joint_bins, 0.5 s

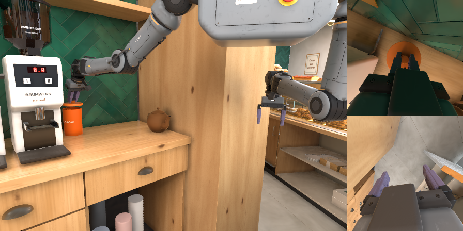R joints 4 0 -22 104 6 -107 16, 424 -112 132, 0 0 -100, 0 -100 0, 94. L joints 20 45 59 44 -3 -62 6, 301 939 202, 17 47 -86, 94 -33 0, 22. Torso joints 676. Base. Camera -698 37 346, 94 29 -18, 29 -96 2

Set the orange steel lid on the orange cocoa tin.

128 128 128 128 128 128 128 255 133 134 125 105 129 144 127 115 128 128 128 128
